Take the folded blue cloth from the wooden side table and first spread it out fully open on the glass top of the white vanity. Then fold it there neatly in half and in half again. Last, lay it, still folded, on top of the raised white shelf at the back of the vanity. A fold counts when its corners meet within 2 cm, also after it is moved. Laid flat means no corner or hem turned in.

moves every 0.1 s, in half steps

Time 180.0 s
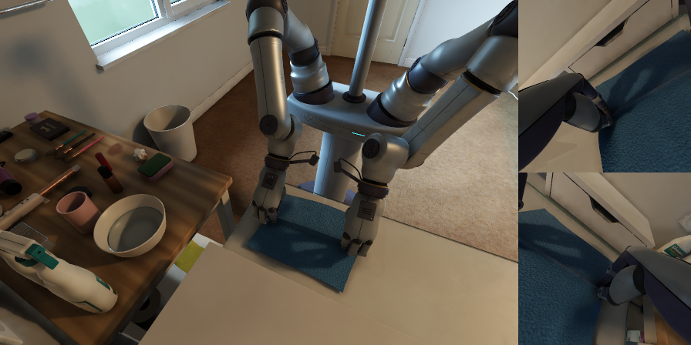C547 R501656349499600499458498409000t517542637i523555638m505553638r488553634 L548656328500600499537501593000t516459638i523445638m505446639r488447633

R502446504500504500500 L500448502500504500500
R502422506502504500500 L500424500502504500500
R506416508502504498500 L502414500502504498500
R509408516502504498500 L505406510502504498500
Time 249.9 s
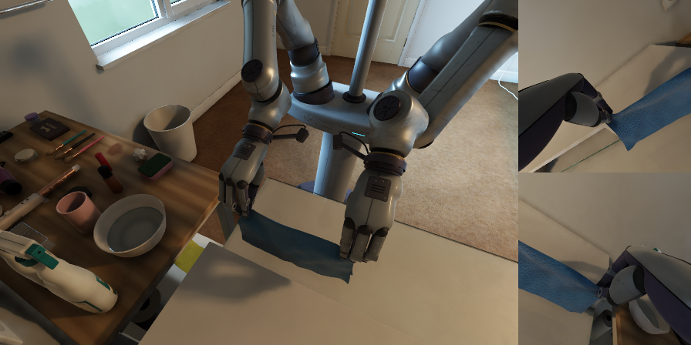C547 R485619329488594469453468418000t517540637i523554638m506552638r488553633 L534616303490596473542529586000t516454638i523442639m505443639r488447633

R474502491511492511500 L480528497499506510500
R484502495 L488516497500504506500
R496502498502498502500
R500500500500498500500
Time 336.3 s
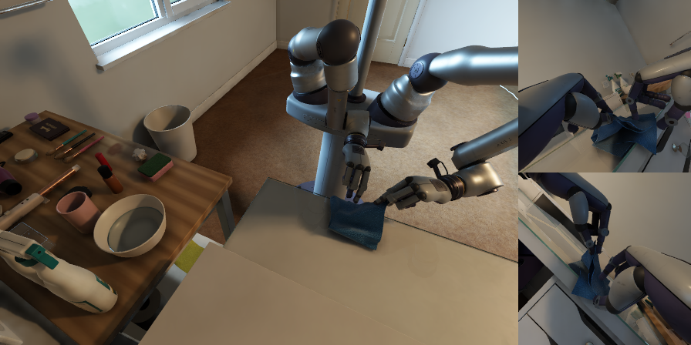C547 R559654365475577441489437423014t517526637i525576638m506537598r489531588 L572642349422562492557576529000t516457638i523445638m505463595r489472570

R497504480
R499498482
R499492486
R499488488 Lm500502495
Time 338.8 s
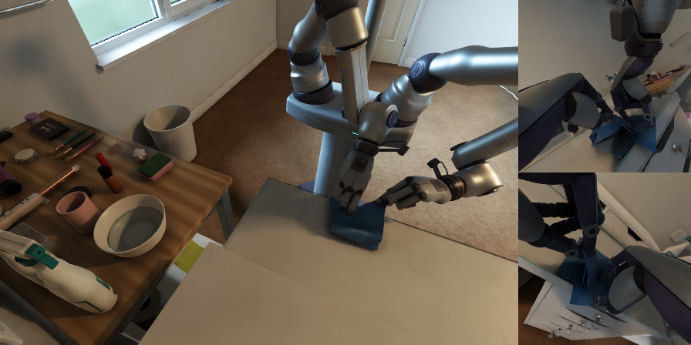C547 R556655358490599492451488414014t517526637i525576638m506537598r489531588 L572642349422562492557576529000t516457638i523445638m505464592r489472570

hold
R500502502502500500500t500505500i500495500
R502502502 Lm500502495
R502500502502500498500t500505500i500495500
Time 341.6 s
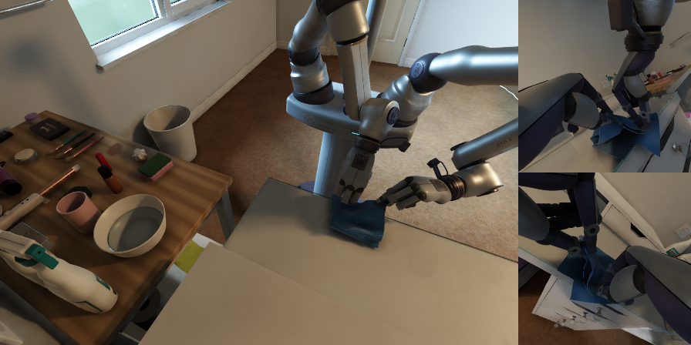C547 R557655361493600498450494413000t517545637i523556638m505536597r489530585 L572642349422562492557576529000t516456638i523445638m505466583r489472570

R500492500t499499499i500502500r500500499 Lm500501496
R500486502t499486501i501514502m500499500r500501502
R502486502500500502500t499480500i502523500m500501502r500501505
R502492502498500504500t498479500i502521500
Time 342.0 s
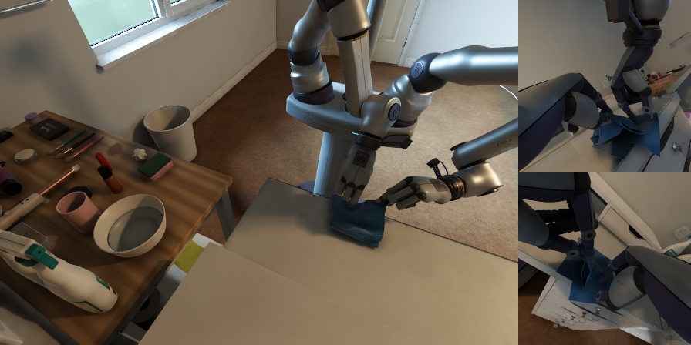C547 R557652362492600497450494413009t517530637i525574639m506536597r489530587 L572642349422562492557577529000t516456638i523445638m506467582r489472570

R502496504492500508500i501511499m500501502
R502498506488500509500
R506500506485500511500
R506502506481500513500
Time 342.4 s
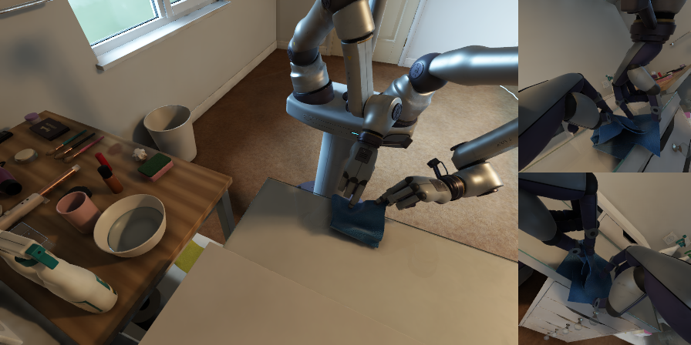C547 R558651362484598487451481415021t516521636i525581639m506537599r489531588 L572642349422562492557577529000t516456638i523445638m506467582r489472570

R506502506481500515500
R506502506481500515500
R504502506483500513500
R502504504487500511500
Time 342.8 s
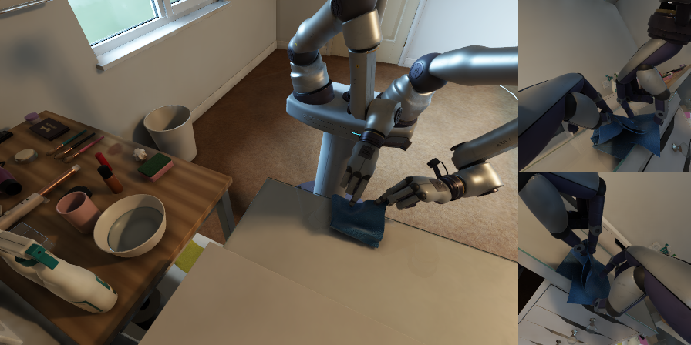C547 R558652363475593474454465418021t516521636i525581639m505537599r489531588 L572642349422562492557576529000t516456638i523445638m505467582r489472570

R502506502492500508500
R502510502494500504500
R500512500
R500514498
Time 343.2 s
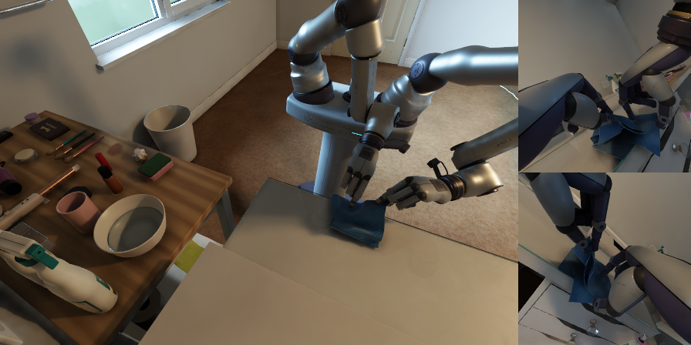C547 R558654363472592471455461420021t516521636i525581639m505537599r489531588 L572642349422562492557576529000t516456638i523445638m506467582r489472570

R498514498
R498514498
R498514498
R500514498
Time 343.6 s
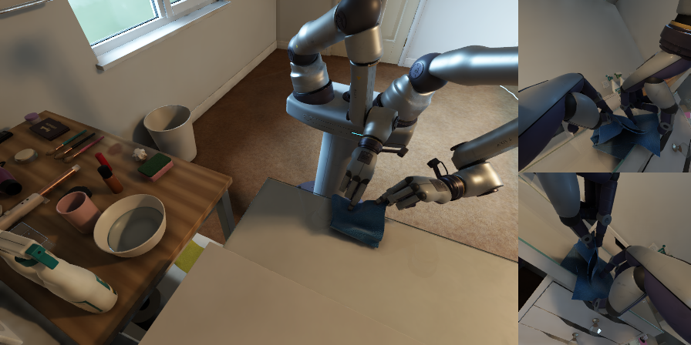C547 R558657363472592471455461420021t516521636i525581639m506537599r489531588 L572642349422562492557576529000t516456638i523445638m506467582r489472570

R500508498
hold
hold
R502500500498502504500t501502500i500496499 L500500500500506500500
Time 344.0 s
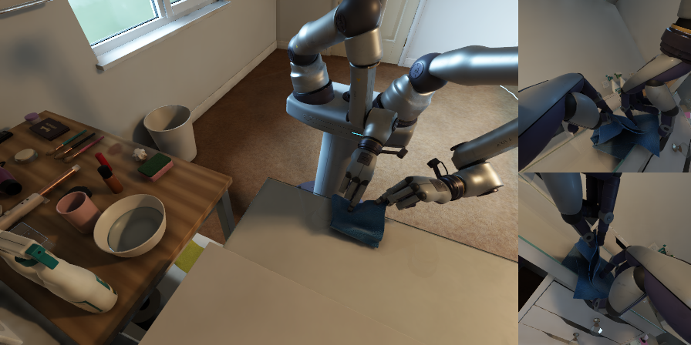C547 R558657363472591471455461420021t516521636i525581638m506537599r489531588 L572642349422562492557577529000t516456638i523445638m506467582r489472570

R502500500498506508500t501508500i500494499 L500500498500512498500
R504502500495508510500t500510500 L500500496500514500500
R502500498495508510500t500504500i500497500 L500500498500514500500
R504500498496508508500t500503500i500497500 L500500498502514500500
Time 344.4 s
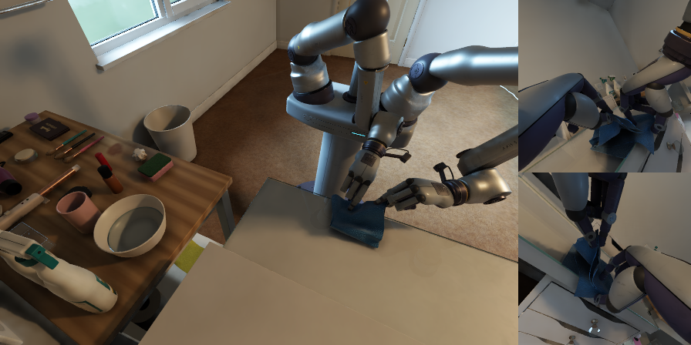C547 R558657362464588470454455424010t516529636i525575638m505537599r489531588 L572642348422562501560576523000t516456638i523445638m505467582r489472570

R504500500496508508500 L500500498500514500500
R504502500495508510500i500497500 L500500498500514500500
R502500498495508510500t501508498i500492498m500499498r500500498 L500500498500512500500
R502500498496508508500t500501500i500500501m500499500r500501500 L500500498500508500500
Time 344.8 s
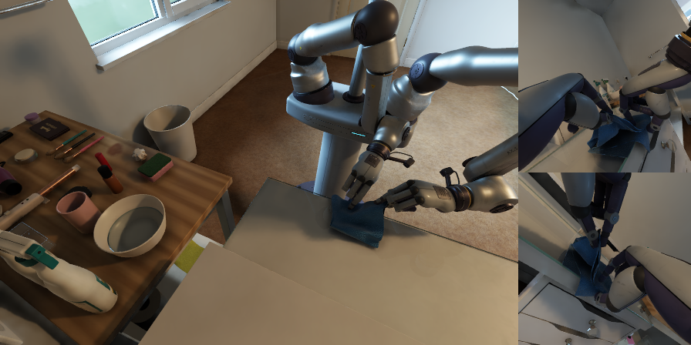C547 R558657362457585469452450428002t517534636i524569637m505536598r489531587 L572642348422562508562576517000t515456638i523445638m506467582r489472570

R504500498496508508500t500503500i500498500m500499500r500500499
Rt500510498i499490497m500498496r500499496 L500500500
Rt501516495i498483494m500498495r500498495
Rt501509497i499491497m500498495r500499495
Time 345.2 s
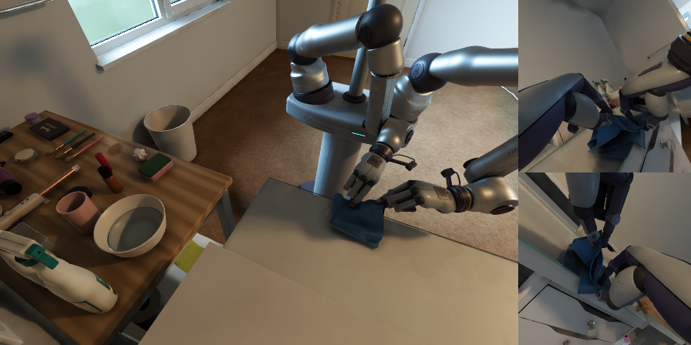C547 R559657362453583469452447430000t517541634i523561635m505535595r489530583 L572642348422562509562576517000t515456638i523445638m506467582r489472570

Rt500502500i500499500m500498495r500499495
Rt500499501i500502501m500498495r500499495
Rt499498501i500503501m500498495r500499495
Rm500498495r500499495
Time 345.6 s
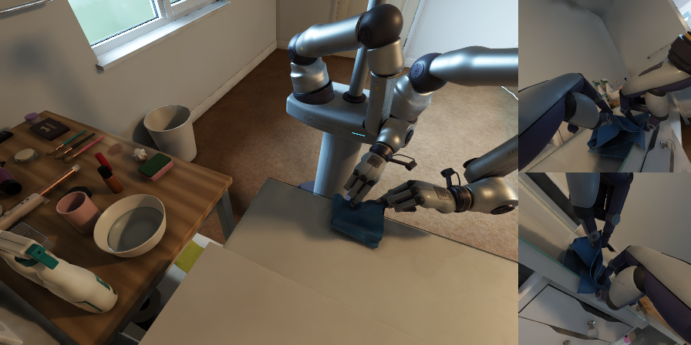C547 R559657362454583469452447430000t517538636i524564636m506533590r489528576 L572642348422562509562576517000t515456638i523445638m505467582r489472570

Rt499498501i500502501m500499496r500500499
Ri500502501m500500498r500501502
Rt500498500i500502501m500501501r500501505
Rt500499500m500501503r500501505
Rm500501504r500500505
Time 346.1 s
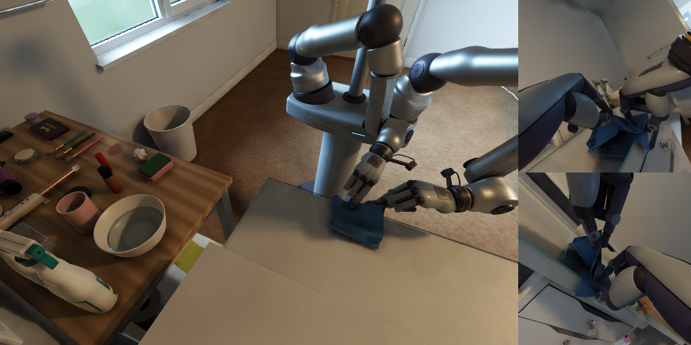C547 R559657362454583469452447430000t517536636i524567637m506534590r489529581 L572642348422562509562576517000t515456638i523445638m506467582r489472570

Rm500501504
Ri500501500m500501504r500501503
Rm500501503
R500498500t500505499i500496499r500501502
R500496500t501514496i499487496m500500498r500499498
R500492498502500498500t502523492i498478491m500498495r500499495
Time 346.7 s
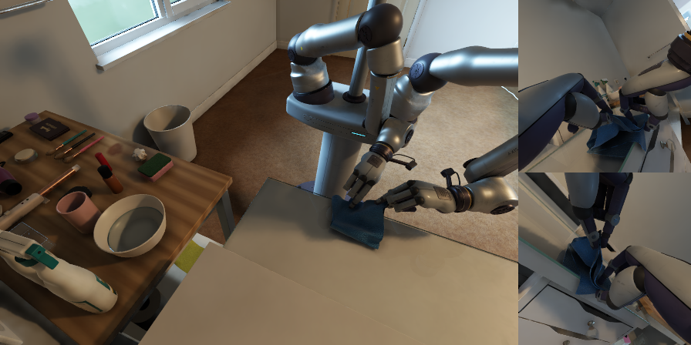C547 R559657362454583469452447430000t517540635i523562636m506535594r489530584 L572642348422562509562576517000t515456638i523445638m506467582r489472570

R498492498504500498500t502524490i498478489m500498495r500499495
R498492498504500498500i498480490m500498495r500499495
R498494498504500498500t502522491m500498495r500499495
R498492498502500498500i498480490m500498495r500499495
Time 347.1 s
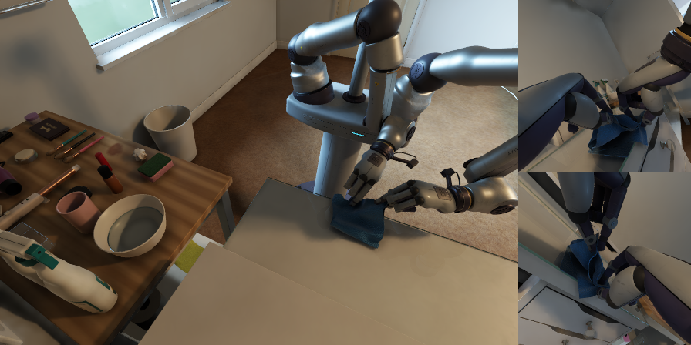C547 R559655362455585472451450429000t517543634i523559635m505534591r489528577 L572642348422562509562576517000t515456638i523445638m505467582r489472570

R500492496502500498500t502523490i498479489m500499495r500499495
R500494496504500498500t503523490m500499495r500500495
R498494498504500496500m500499495
R498496500i498478489m500499495
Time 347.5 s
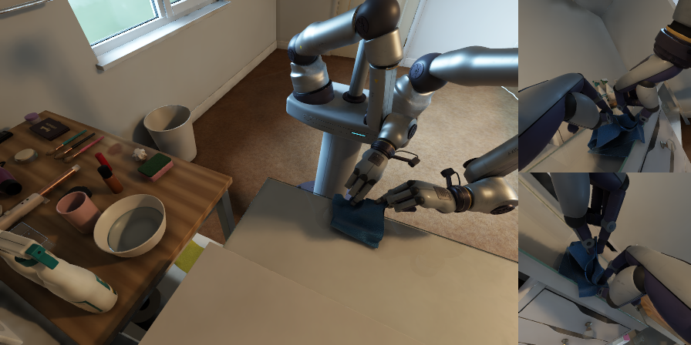C547 R558654361456586474450453427000t517544635i523559636m505534588r489528571 L572642348422562509562576517000t515456638i523445638m505467582r489472570

Rt503523490m500499495r500500499
Rt503524490m500499495
Rm500499495
Ri498477488m500499495
Rm500499496
Rt503524489m500499497
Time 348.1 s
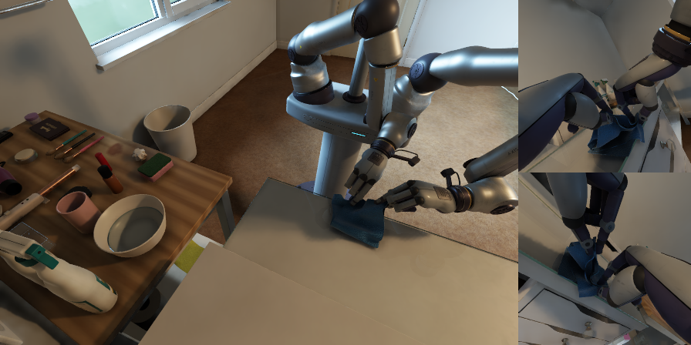C547 R558654361457586474450453427000t516544635i523559636m506533580r489528570 L572642348422562509562576517000t515456638i523445638m505467582r489472570

hold
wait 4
R500500500504500496500t504522491i498478489m500499499r500500501
R500500500508500490500t503512496i499488495m500501504r500500506
R498500500511498489500t502498500i500502500m500502511r500501512
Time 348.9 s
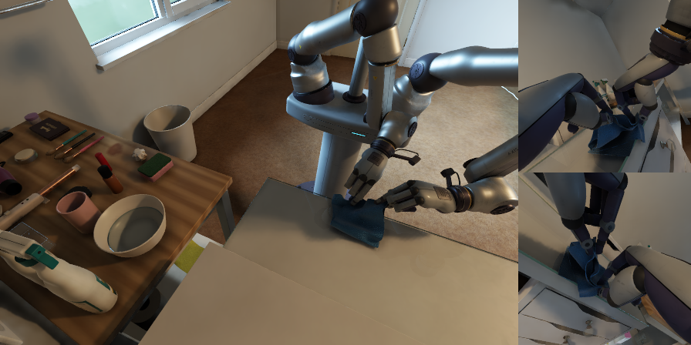C547 R559654361460588477448457426000t515544635i523558636m506533581r489528572 L572642348422562509562576517000t515456638i523445638m506467582r489472570

R498500500511498489500t501491502i501509502m500503515r500501513
R500500500511498489500t501490502i501510502r500502510
R500500502511498489500m500502508r500502507
R498500500509500488500m500501505
